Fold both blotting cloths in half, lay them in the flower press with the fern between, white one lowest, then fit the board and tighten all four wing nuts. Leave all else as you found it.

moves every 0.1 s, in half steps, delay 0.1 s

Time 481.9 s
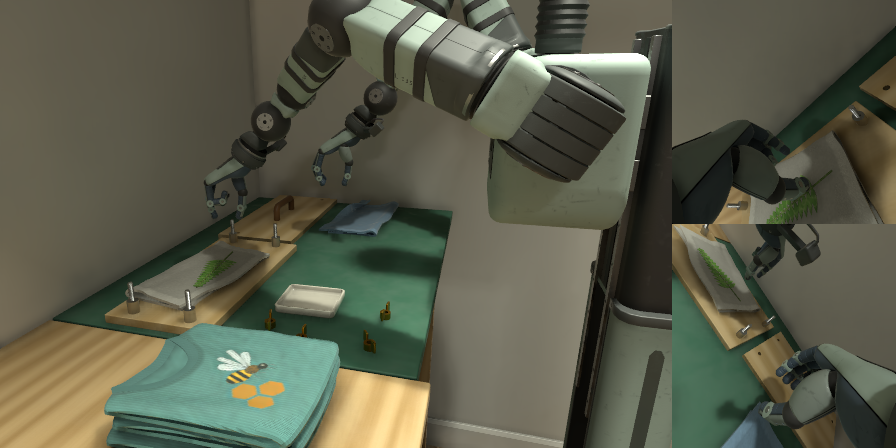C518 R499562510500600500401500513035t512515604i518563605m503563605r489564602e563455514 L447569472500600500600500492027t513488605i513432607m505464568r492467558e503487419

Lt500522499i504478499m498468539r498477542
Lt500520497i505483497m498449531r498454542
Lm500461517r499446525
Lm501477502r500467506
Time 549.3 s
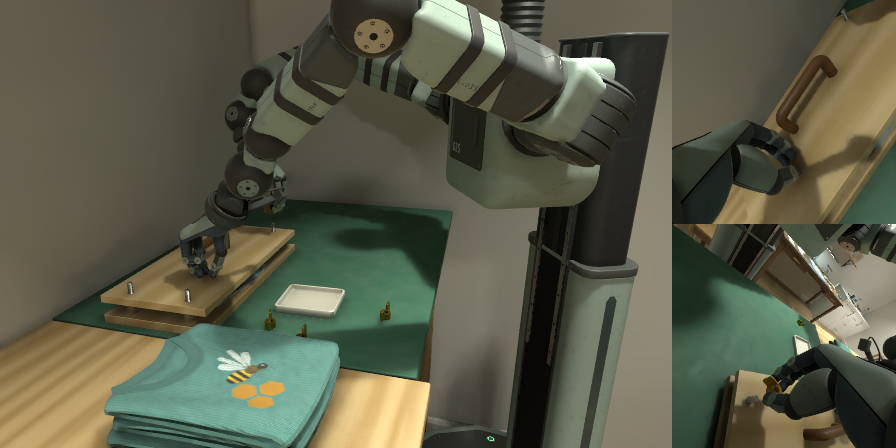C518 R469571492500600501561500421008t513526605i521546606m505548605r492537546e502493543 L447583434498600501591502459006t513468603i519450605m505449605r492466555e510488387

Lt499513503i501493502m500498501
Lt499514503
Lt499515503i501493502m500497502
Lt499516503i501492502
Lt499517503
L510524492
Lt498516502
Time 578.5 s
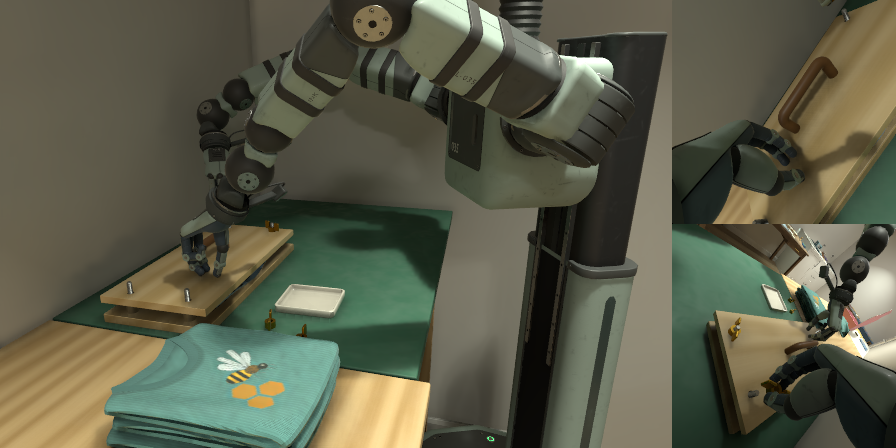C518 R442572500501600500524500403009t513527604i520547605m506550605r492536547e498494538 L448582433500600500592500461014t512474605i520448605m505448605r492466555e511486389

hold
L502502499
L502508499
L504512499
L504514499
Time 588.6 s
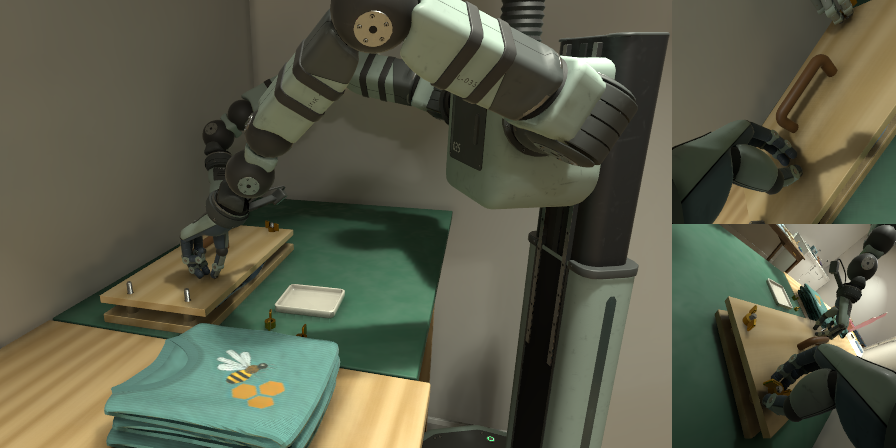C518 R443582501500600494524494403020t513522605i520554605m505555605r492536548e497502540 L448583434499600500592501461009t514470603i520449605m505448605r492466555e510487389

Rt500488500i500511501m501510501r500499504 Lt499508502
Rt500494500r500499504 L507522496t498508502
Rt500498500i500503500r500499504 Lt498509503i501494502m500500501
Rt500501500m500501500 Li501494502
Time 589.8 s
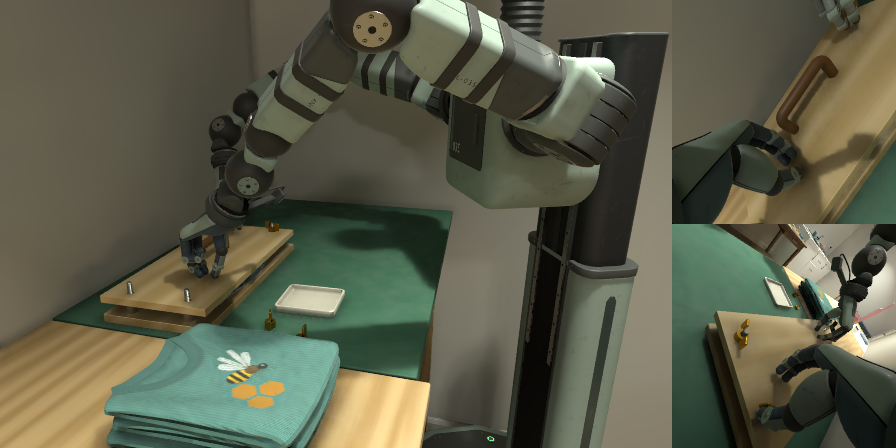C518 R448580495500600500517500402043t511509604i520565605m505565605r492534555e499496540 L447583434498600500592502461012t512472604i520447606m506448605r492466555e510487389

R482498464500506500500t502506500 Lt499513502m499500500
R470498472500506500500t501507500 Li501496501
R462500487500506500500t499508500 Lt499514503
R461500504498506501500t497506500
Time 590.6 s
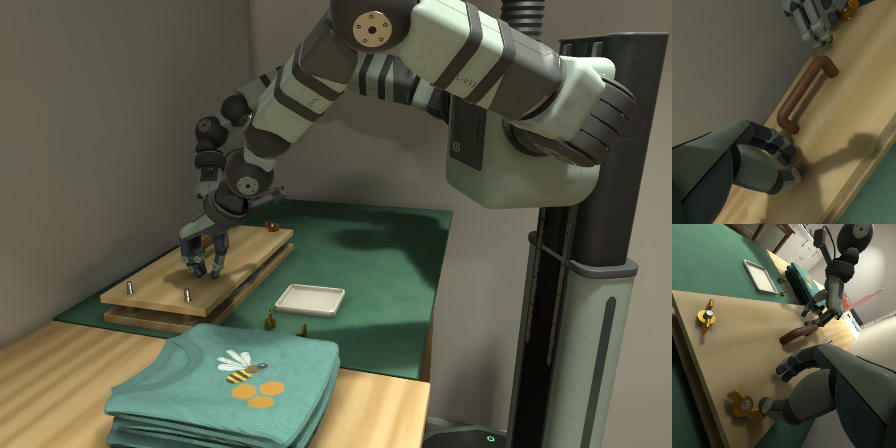C518 R438580494501600500507500400033t513520604i520565605m505565605r492534555e496500536 L447583434499600501592502461014t513472604i521444606m505448605r492466555e510487389

R518502523500506500500t498494500 Li499504500
R525502517500506500500t500493500 Lt497515502i499504499
R530500507500506500500t501493500 Lt497516502
R532500494500508500500t502493500 L510524492
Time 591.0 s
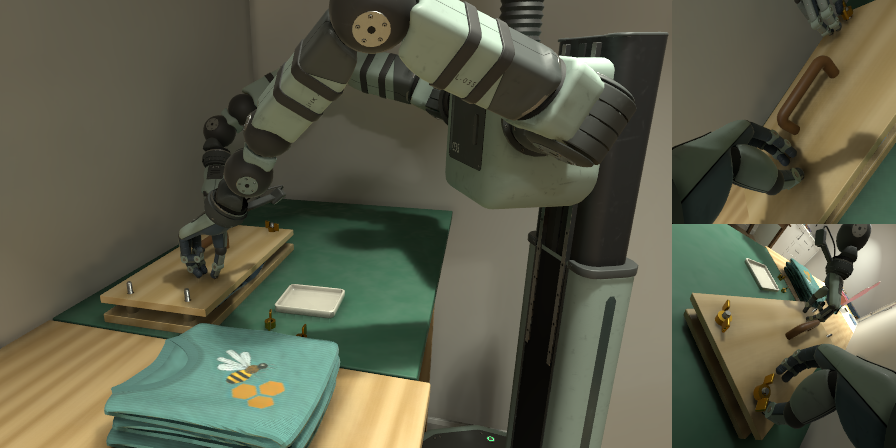C518 R442580499500600500503500400036t509516604i520565605m505565605r492534555e499497542 L447583434499600501592501461012t513473605i520448605m505448605r492466555e510487389

R528500482500508500500t503495500 Li500499500
R521500474500506500500t505497500
R512498465500506500500 Lt498515501
R500498460500508500500t506502501
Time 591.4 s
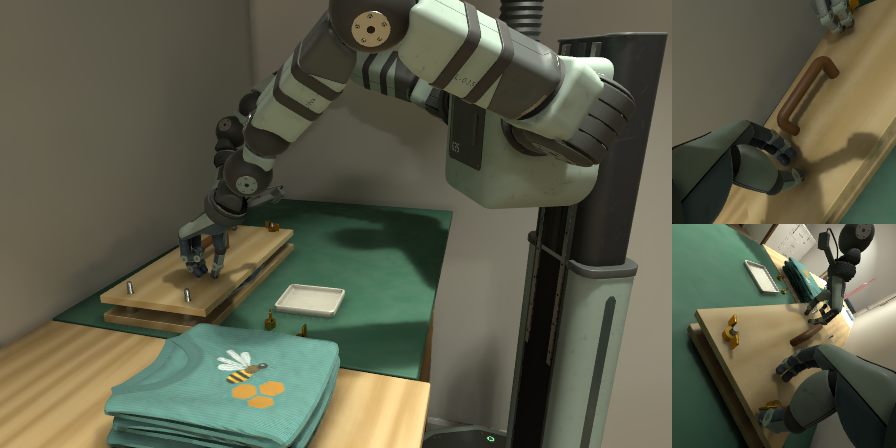C518 R447581495500600500497500400045t510507604i520565605m505565605r492534555e501495544 L447583434499600500592501461013t512474605i520448605m505448605r492466555e510487389

R488498462500506500500t505505501
R475498470500506500500t504508501
R466498480500506500500t502510500
R462498494500506500500t499510500
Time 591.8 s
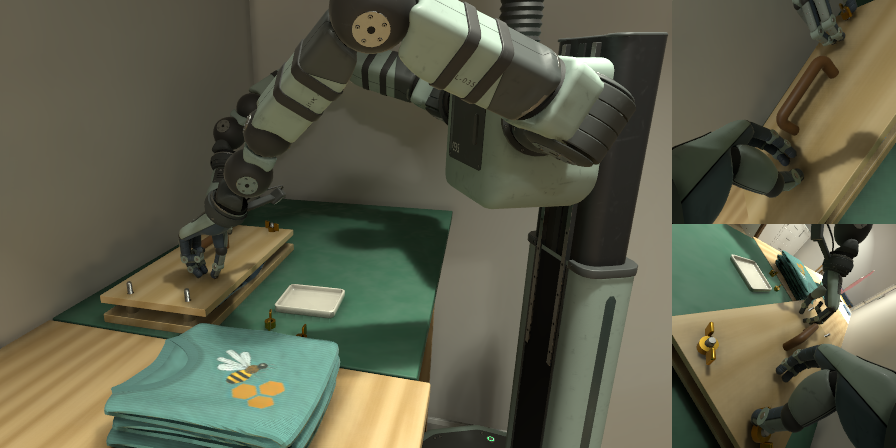C518 R443581490501600501492501400044t518509605i520565605m505565605r492534555e498497540 L447583434499600500592501461013t512473604i520447605m505448605r492466555e510487389

R464498512501506502500t496509499 L510524492t498516502
R473498526499506503500t494506499
R485500532498506501500t493502500
R499502534500508500500t493498500
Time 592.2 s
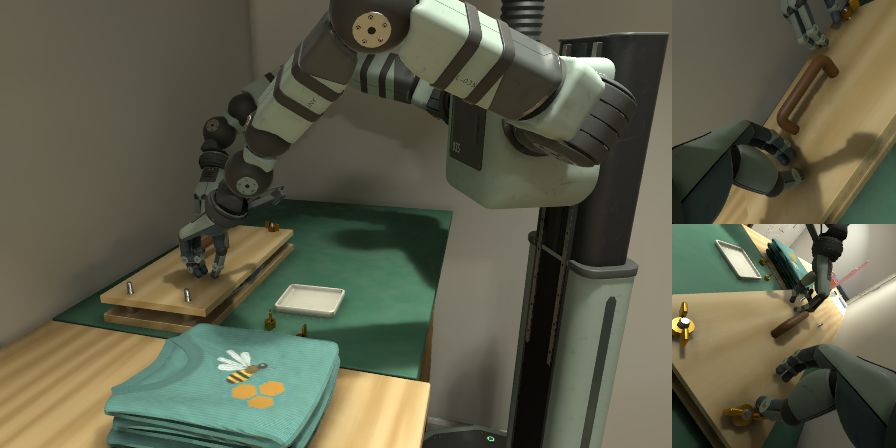C518 R438580493500600500487500401033t517520604i520565605m505565605r492534555e498499540 L447583434499600501592502461013t513473604i520447605m505448605r492466555e510487389

R514502529500508500500t495496500
R524500522500506500500t496493500e516498530
R529500512500506500500t498492501 Lt497516502
R529500499500506500500t500492501
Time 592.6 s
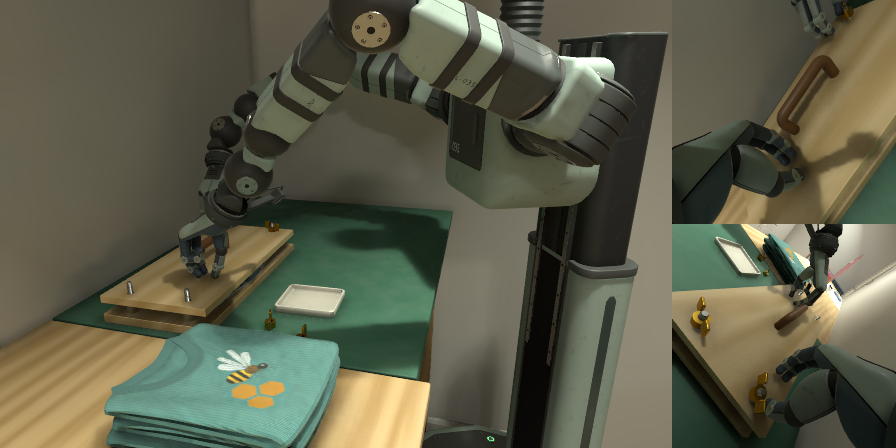C518 R440581498500600500482500402034t509519604i520565605m505565605r492534555e501498546 L447583434499600500592501461013t513473604i520447605m505448605r492466555e510487389

R527500487500508500500t503493501 Lt497516502
R522500478500508500500t504494501
R515500470500506500500t506497500
R505500463500506500500t507499500
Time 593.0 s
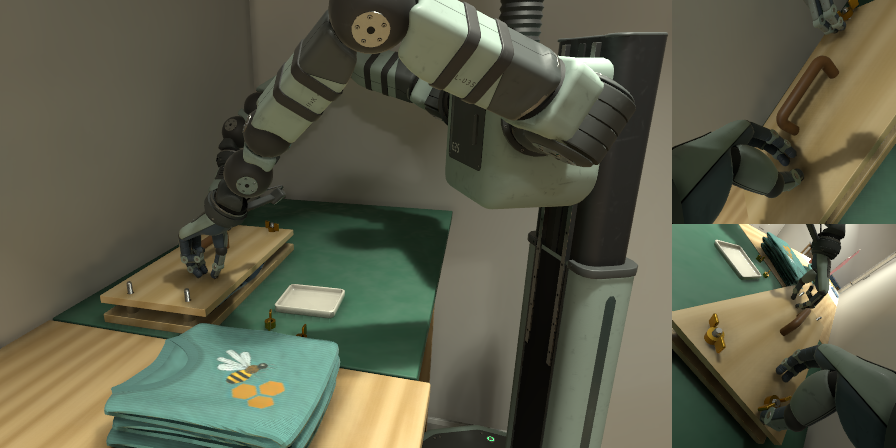C518 R445581496500600500477500403043t508509605i520565605m505565605r492534555e503496548 L447583434499600500592501461013t512474604i520447605m505448605r492466555e510487389

R491498461500506500500t507502500
R479498467500508500500t506505500 Lt498516503
R467498477500508500500t504508500
R463498489500506500500t502509500 Lt499516502
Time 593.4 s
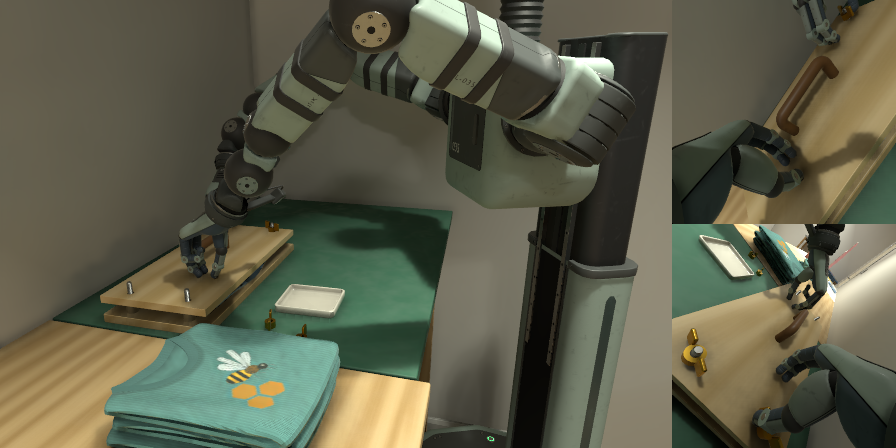C518 R443581490501600500472500404047t515506604i520565605m505565605r492534555e500497544 L447583434498600500592502461013t512473605i520447605m505448605r492466555e510487389

R461498504501506502500t499510500
R468498519501506502500t496509500
R481498532501506502500t494507500
R495500535500506500500t492503500
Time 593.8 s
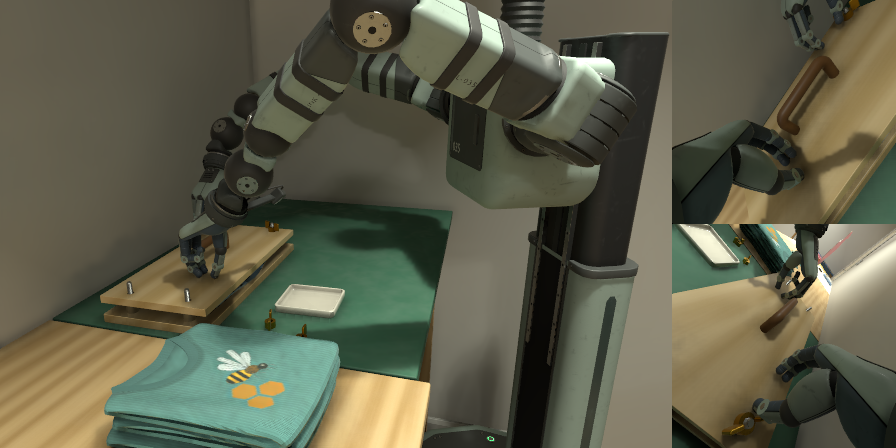C518 R436581492501600501468501405035t519517604i520565605m505565605r492534555e499498542 L447583434499600501592502461013t513473604i520447605m505448605r492466555e510487389

R508500531498506501500t492499500
R520502523500508500500t494495500
R525502513500508500500t496493500
R522500503500506500500t498491500
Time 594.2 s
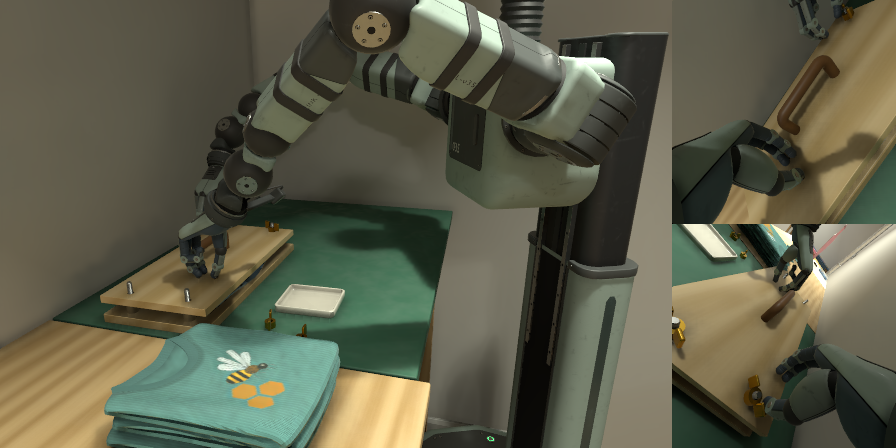C518 R439581498500600500462500407031t510521604i520565605m505565605r492534555e502497548 L447583434499600500592501461013t513474604i520447605m505448605r492466555e510487389

R515500499t500491500
Rt503492501
Rt504493501 Lt498515502
Rt505495501
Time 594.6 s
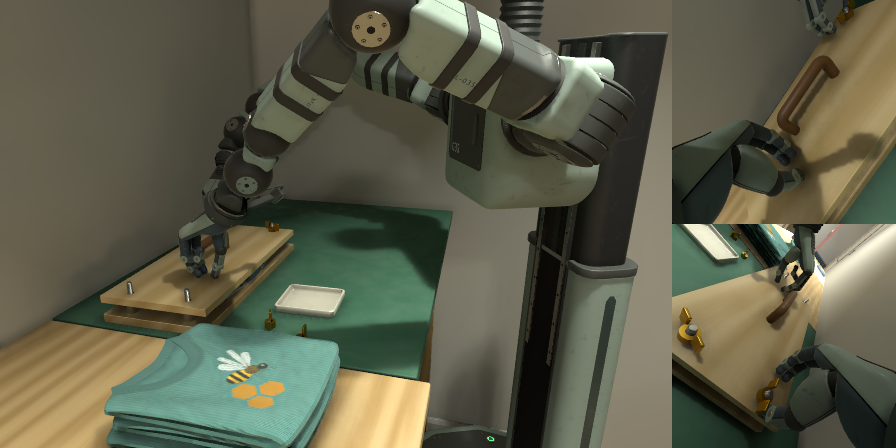C518 R441581499500600500461500408040t509512604i520565605m505565605r492534555e503497549 L447583434499600500592501461013t513474604i520447605m505448605r492466555e510487389

Rt505497500
Rt505498500
Rt505499500 Lt498514501
hold
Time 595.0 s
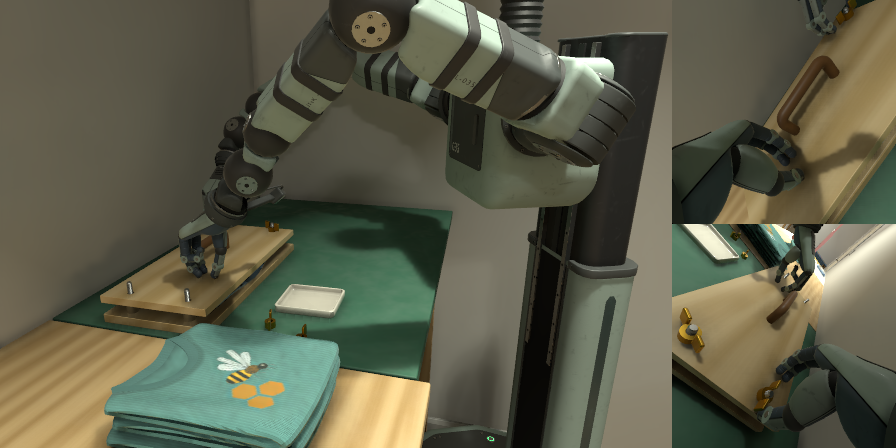C518 R441581499500600500461500408042t512511604i520565605m505565605r492534555e503497549 L447583434499600500592501461013t513474604i520447605m505448605r492466555e510487389

Rt504500500
hold
Rt503501500
Rt503501500 Lt498513502m501500500
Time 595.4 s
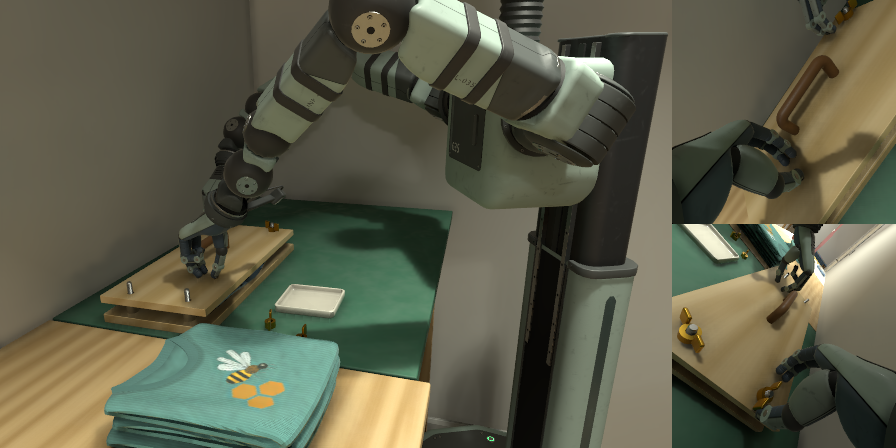C518 R441581499500600500461500408041t513511604i520565605m505565605r492534555e503497549 L447583434499600500592501461013t513474604i520448605m505448605r492466555e510487389

R503498495
R511496490t503502501
R520494483
R520496479t502503500e501502504 Lt498512502
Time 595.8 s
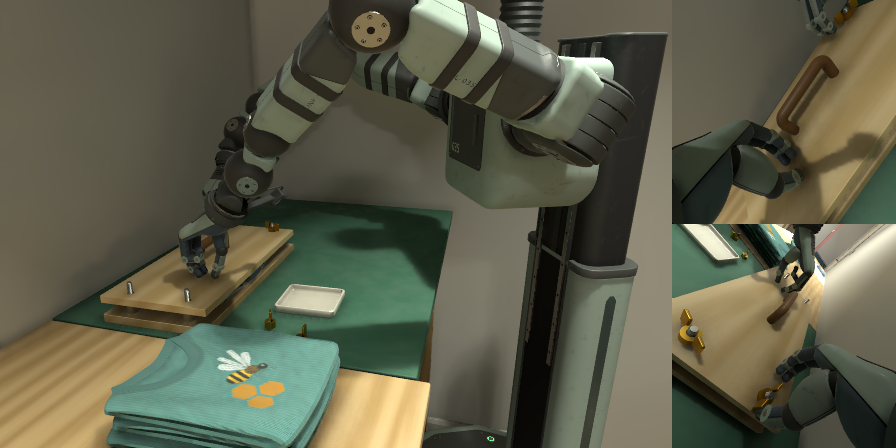C518 R443581497500600500461500408041t513511605i520565605m505565605r492534555e504496549 L447583434499600500592501461013t513474604i520448605m506448605r492466555e510487389

R516496472t503503500 Lm500499500
R506498467t503504500 Lt498512503i501500501
R493498465
R477498470t502505500
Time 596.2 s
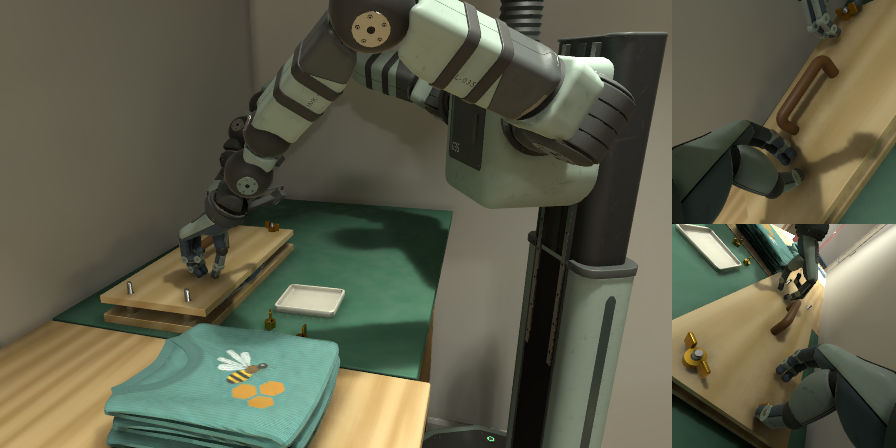C518 R444580492501600500461500408042t514510605i520565605m505565605r492534555e503496548 L447583434498600500592502461013t513473604i520448606m506447605r492466555e510487389

R468500481t500506499 Lt498512502i500501500
R463500497
R466500513t497505499 Lt498513502i500501499
R476498525501498502500
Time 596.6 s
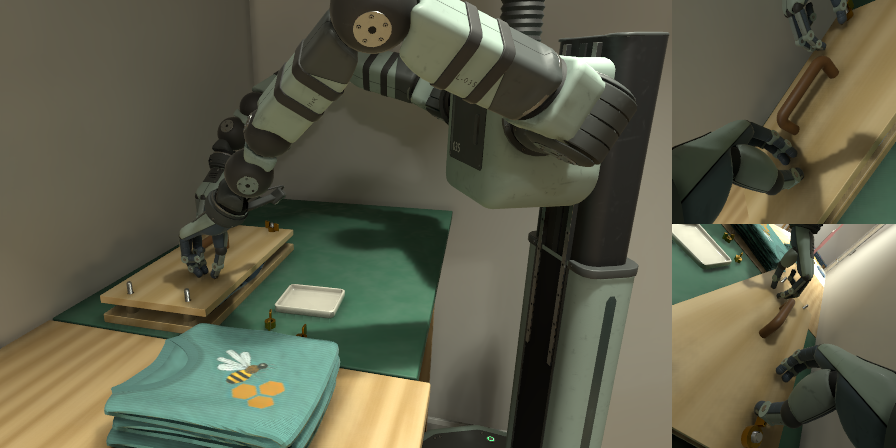C518 R438580490501600500461500408038t517514604i520565605m505565605r492534555e499498543 L447583434498600501592502461012t513472605i520448606m506447605r492466555e510487389

R488500533t495502500
R503500535t495499500 Li500499500
R516502530t495497500
R526502521t496495500
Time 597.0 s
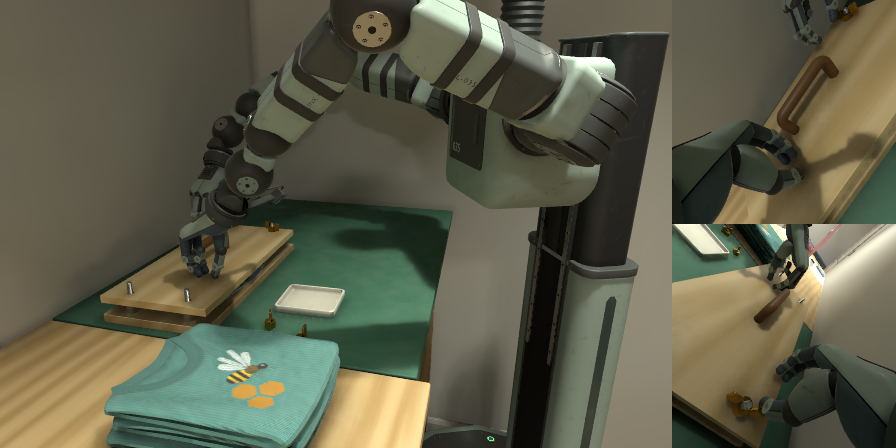C518 R436580496500600500462500408033t514520604i520565605m505565605r492534555e501498546 L447583434499600501592501461012t513472605i520448605m506447605r492466555e510487389

R531502511t497493501 Lt498514501
R531504498t499492501
R527502493t502499501i500498501m500497500
R520502496t504504501i500496501m500495500
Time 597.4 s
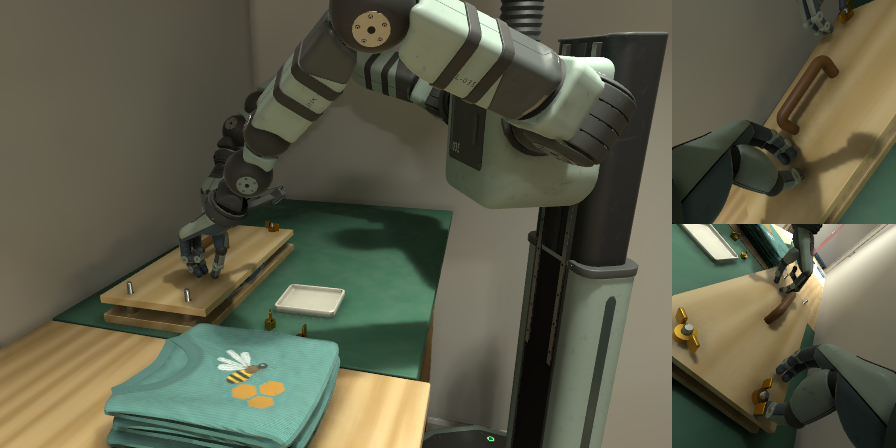C518 R442580498499600500462500408035t507517604i520565605m505564605r492534555e504496549 L447583434499600500592501461013t513473604i520448605m506447605r492466555e510487389

R514502504i500496500m500495499
R511502507499504498500i500494500m500495500
R508504506499508498500t505503500i500497500m500498500 Li499499500
R508502504499514498500t505507498i500495499m500497499r500500499 Lt498512502
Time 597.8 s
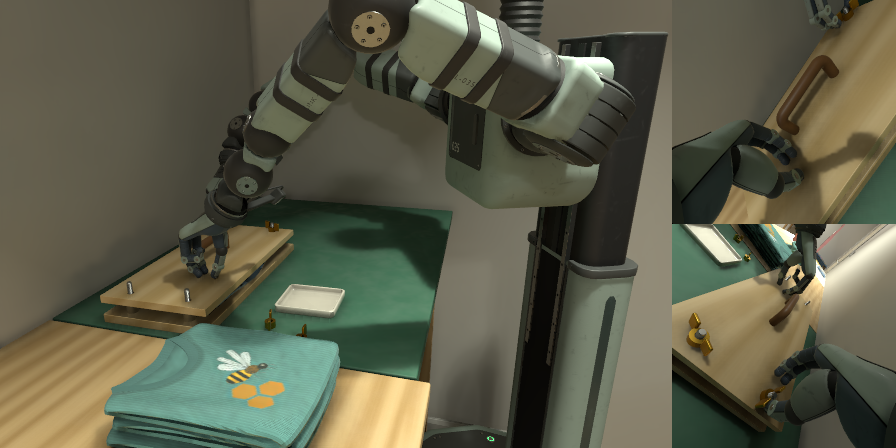C518 R443580499500600500460500408025t508522604i520560606m505559605r492534555e505496551 L447583434499600500592501461013t513474604i520448605m506447605r492466555e510487389

R507502502500520500500t505512497i500494498m500494498r500500497
R506502500500526500500t505513496i500494498m500493497e509506514 Lm499501500
R503500497500534500500m500493498 Lt498512503i500500501
R503498495500538500500t503508498i500497500r500500498
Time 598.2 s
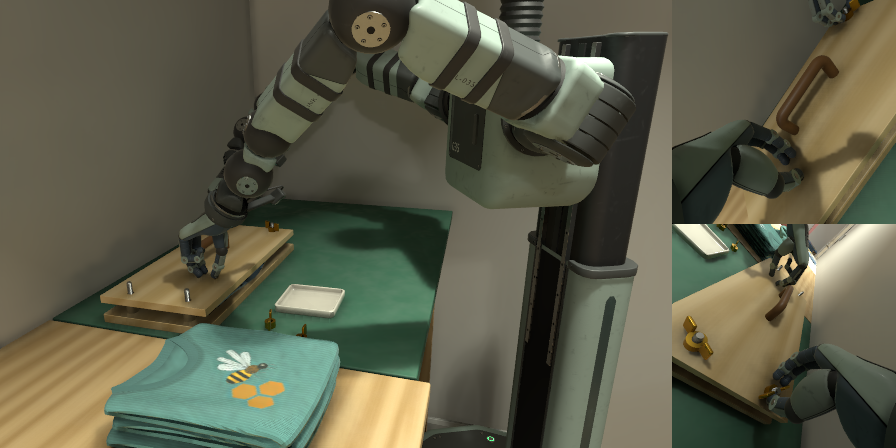C518 R443581500500600500446500416013t510529603i520553604m506556604r492534553e507496554 L447583434499600500592501461013t512473604i519448605m505448605r492466555e510487389

R502498493500538500500t503505499i500499500r500500498
R500498494500538500500t503503500i500500501m499497500r500500498 Lt499512502i501500500
R500498494500538500500t503501500i500502501m499498500r500500498
R500500494500538500500t503500500i500503501m499499500r500500498
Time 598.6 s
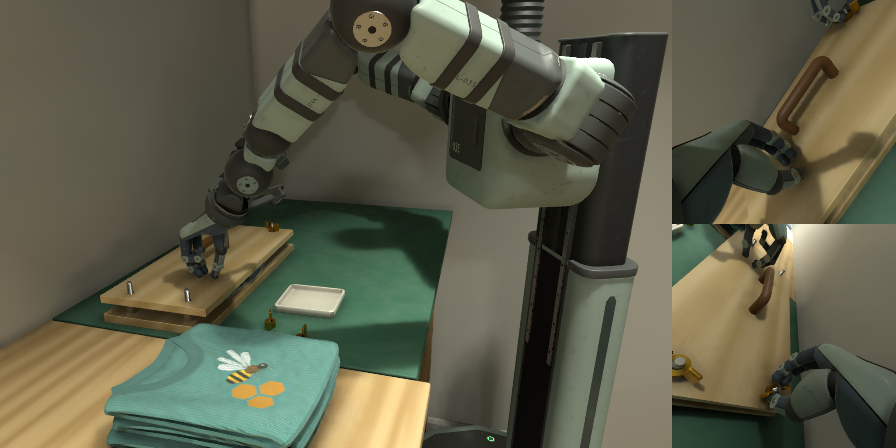C518 R443581500500600500425500434014t509528603i520552604m506556605r492534551e508495554 L447583434499600500592501461012t512473605i520448606m505448605r492466555e510487389

R501500496500538500500t504503499i500502500r500501499
R501500497500538500500t505507498i500499499m500497499r500501499
R501500497500538500500t506511498i500496499m500494498r500501499e490502489
R501500496500538500500t506511497r500501498 Lt498513502
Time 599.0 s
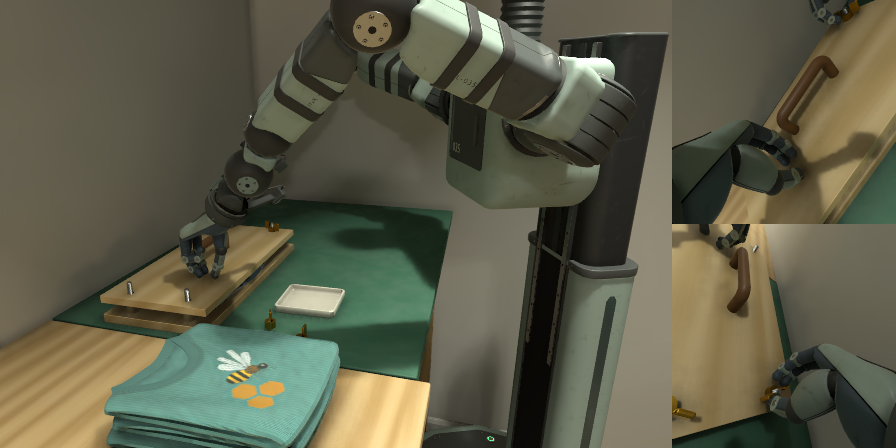C518 R443581500500600500410500457015t508527603i520553604m506557605r492535549e507494552 L447583434499600500592501461012t513472604i520448606m505448605r492466555e510487389

R501500496500536500500i499497500m499493498
R499498496500538500500
R499498496500538500500t507508498
R499500496500538500500t507506499i500501500m499494498 Lt499514501
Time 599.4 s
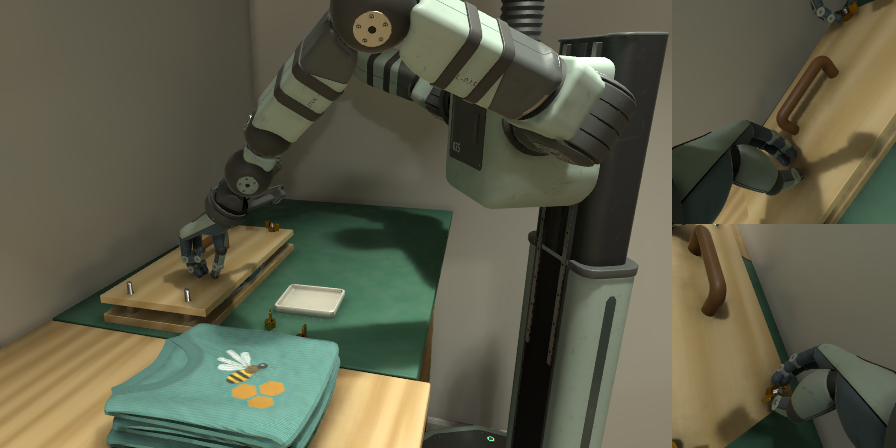C518 R443581499500600500401500483012t506529603i519550604m506557605r492536547e504493547 L447583434499600500592501461012t513472604i520448606m505448605r492466555e510487389

R499500498500538500500t507504500m499495499
R499498498500540500500t508502500i501503500
R499500498500540500500t509501501i501503501m498496499r500500502
R499500498500538500500t509500501r500499503
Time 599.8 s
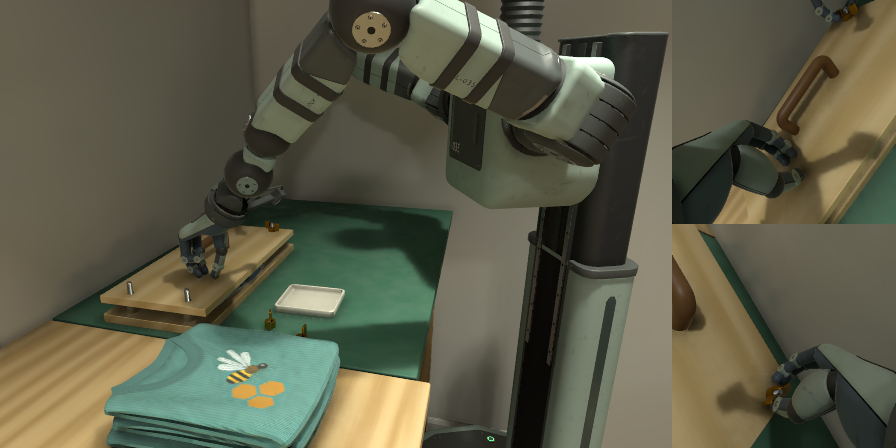C518 R443581499500600500401500511015t504527603i519552604m507557606r492536547e500492540 L447583434498600501592502461013t513474604i520449605m505448605r492466555e510487389

R502500499502538499500m498497499r500499503
R502500499502540499500r500499503
R502500499500540500500t510500501i500501500 Lt499512503
R502500499500540500500r500500502 Li499498500
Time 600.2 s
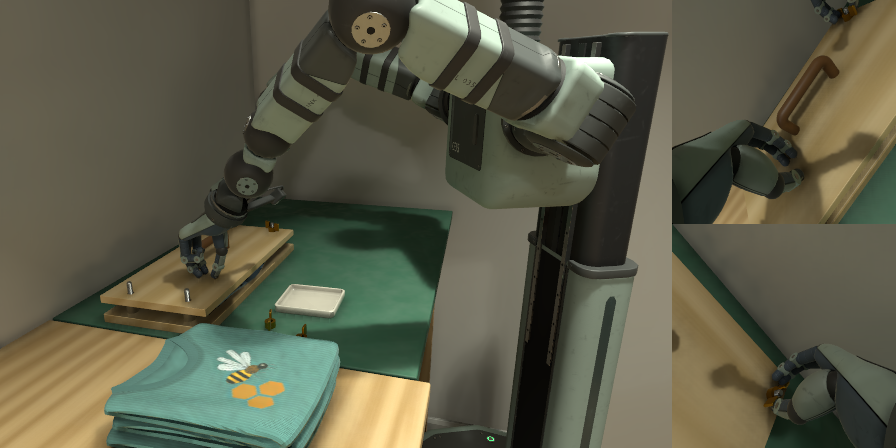C518 R442581499500600500407500537016t501527603i520553605m507557606r492535551e497491530 L447583434498600501592502461013t513474604i520449605m505448605r492466555e510487389

R503500501502540499500t511499501 Lt498511503
R503500501501542497500r500500502 Lt498512502i500499500
R503500501499538498500t512502501i500499500m497495499r500500501e490502451
R503500501500524500500t513505501i500498500m497494498r500500499 Li500501500
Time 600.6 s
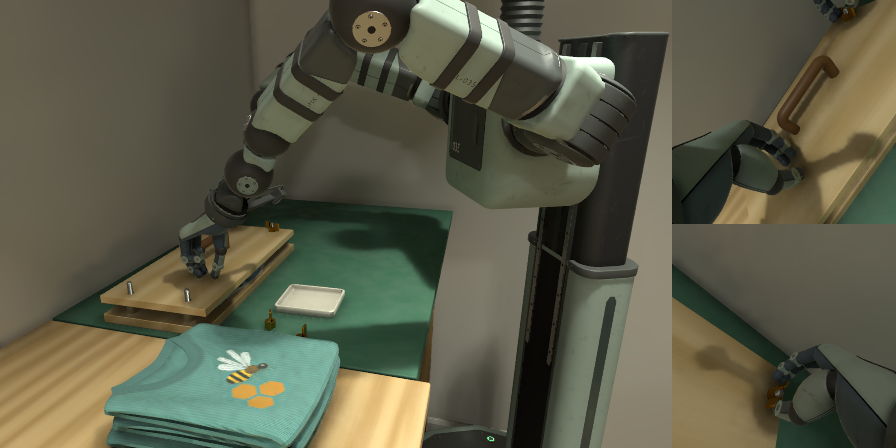C518 R442581499500600500420500560018t499526602i520554605m508558606r492535553e494492521 L447583434499600501592501461012t513473605i520447605m505448605r492466555e510487389

Rt514507501i500497500m497493498r500500498 Li500501500
Rt515505501r500500498 L511522494
Rt515503501r500500498
R503500503501502497500t514501502i500501500m496494499 L511518494t497513502m500499500
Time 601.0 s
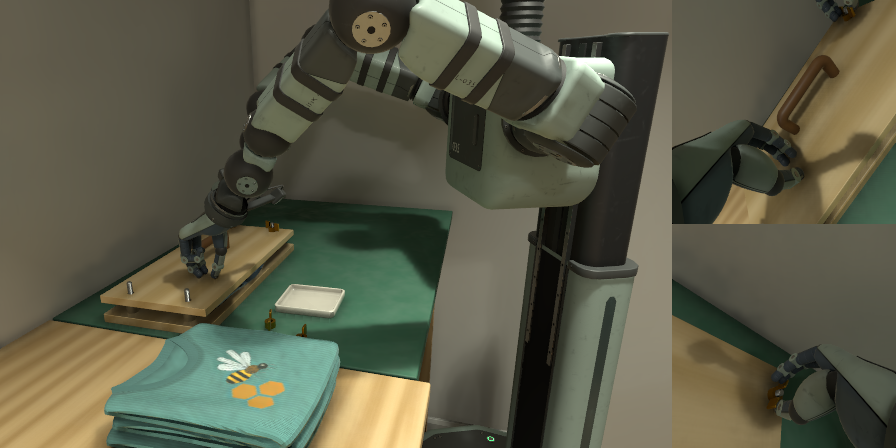C518 R442581499499600500424500565015t498527602i520551605m509559606r492535551e494492520 L447583434499600500592501461012t513472604i520448605m505448605r492466555e510487389

R503500503501490497500t514500502 L510498492
R505500503501476497500t512500502m498495499r500500501 L512470492499502498500t498516502i500498500m500498500
R506496504501462497500i500501500r500500502 L514432491500506500500t499516500i500495500m500495500
R506488504501452497500t512499501i500502500m499497499r500499504 L523410486500510500500t501496499i500499500m500499500
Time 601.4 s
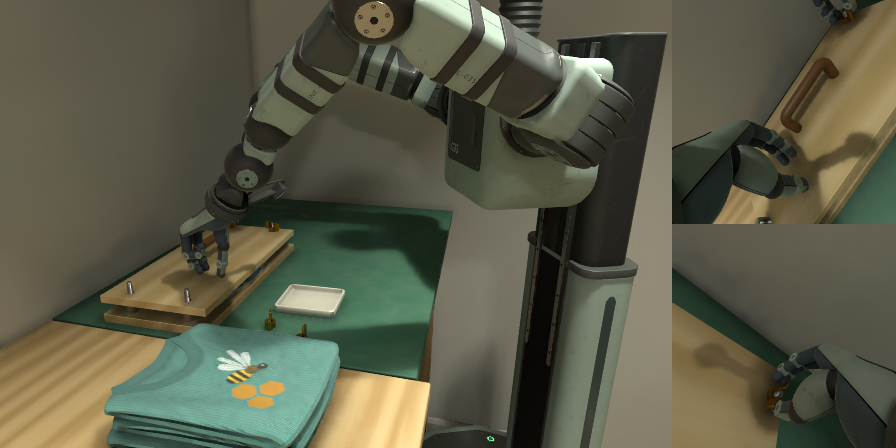C518 R442580499500600500414500550017t503525604i520553605m507557606r492535551e496490526 L449576433500600500591500459028t511487606i520446605m505446605r492466555e513482388

R508468504501446497500t510495501i500506500m499502499r500499504 L544422469500514500500i500497500m500497500
R508446499500450500500t507502500i500501500m498497499 L564448452500516500500t502493499i500496500m500496500
R517426482500468500500t504509499i500497500m498494498 L577474439500514500500t501498499
R529424459500484500500t502513497i499493499m499493498r500500498 L584492435500512500500i500497500
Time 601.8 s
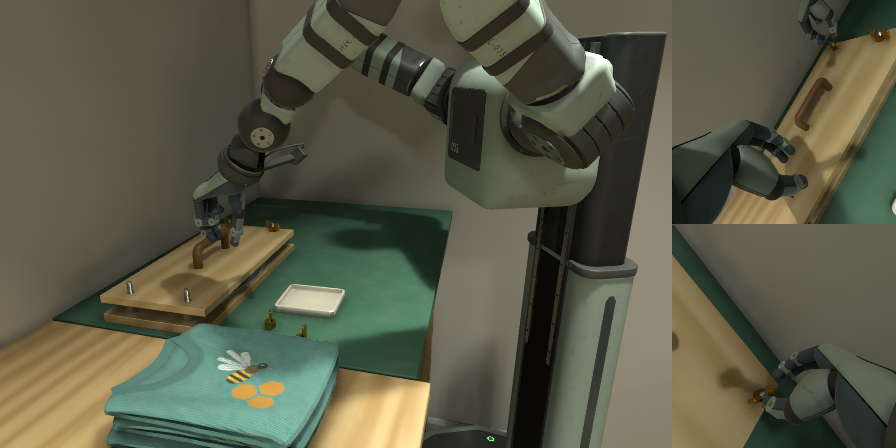C518 R444570499501600500402501519017t512525604i520555605m506555605r492534555e503483537 L461564424500600500586500449026t512481605i520442605m505441605r492466555e525472376

R541450434t501500500i500500501m500499500r500500501 L583500433500512500500e559496422
R553482417t500496501i500502501r500500501 L583500433499514498500
R556504414499500498500t500499500i501500500m499500500r500500501 L583502433499514498500
R553522424500498500500t499498501i500499500m500500501e480504433 L579512440499514498500
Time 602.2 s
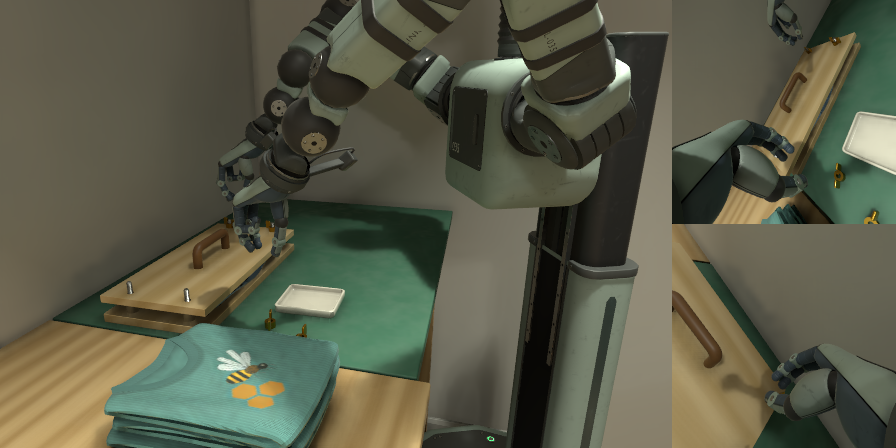C518 R454564483501600501401501516013t513527604i520554606m505553605r492534555e504476526 L479564410500600500581500441028t512481605i520441605m505441605r492466555e540471359

R536554450500498500500t500502499i500497499m500498499 L562542457500514500500
R518580477t500507498i499495499m500496499r500500498 L539566472500514500500
R504576494t500499500i500500501m500500501r500500501 L517566488499512498500
R499554504t500497501i500502500m500501501r500500501 L504550499
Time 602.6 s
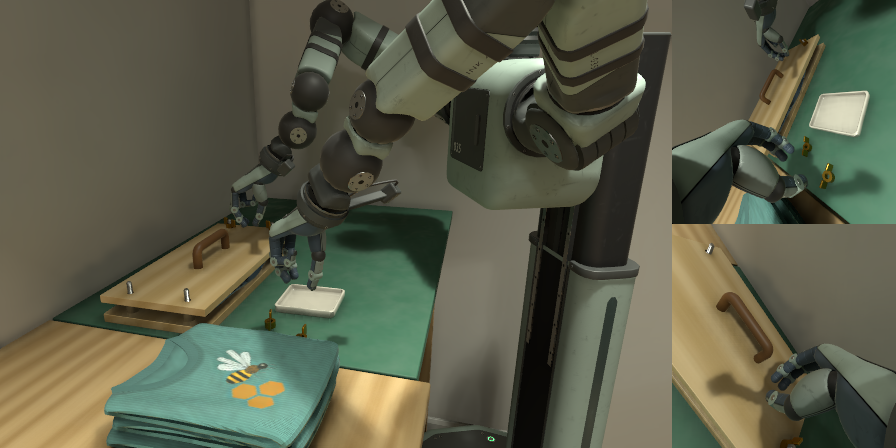C518 R459578476501600501401501515006t513531603i519550605m505550604r492534554e498484517 L488575403500600501575500433028t512481605i520441605m505441605r492466555e543479351

R501526504 L501526504498502501500
Ri500501500m500501500 L503506503
R505498503500498500500
hold
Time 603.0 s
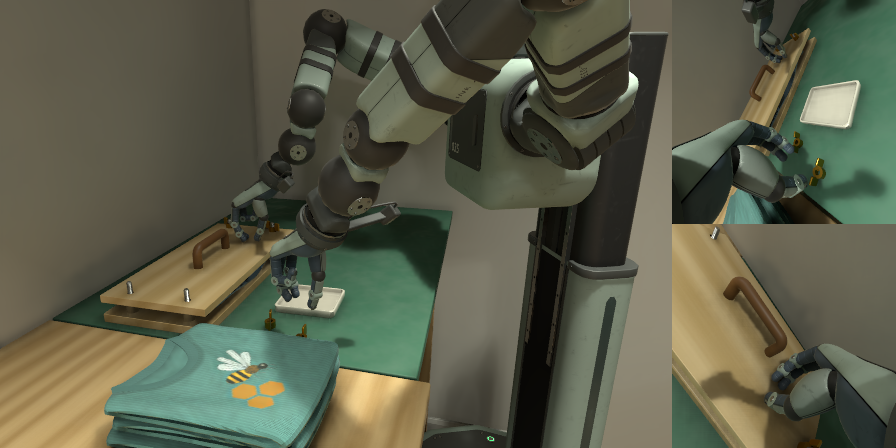C518 R459581476501600501401501515013t513527604i520552605m505552605r492534556e497486516 L489579404500600500574500433028t512481605i520441605m505441605r492466555e541481351

hold
hold
hold
L501498504
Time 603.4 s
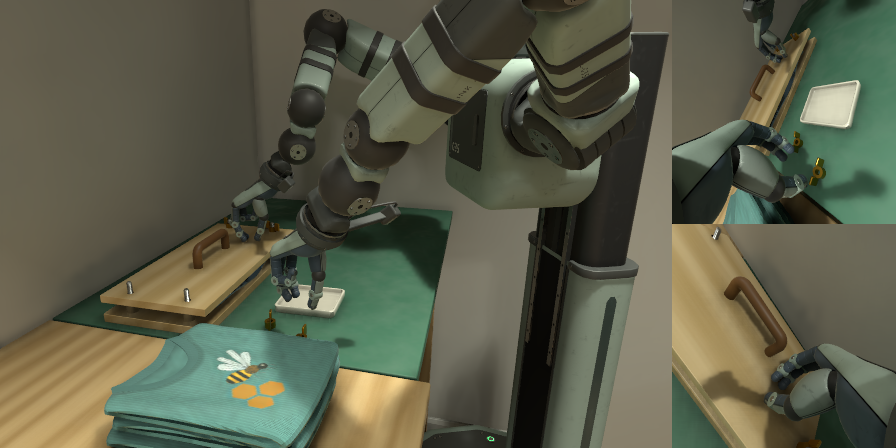C518 R459581476502600501401501514013t513527604i520552606m505552605r492534556e497486517 L488579404500600500574500433028t512481605i520441605m505441605r492466555e541481351

R503496503
hold
hold
R503500501 L501502502
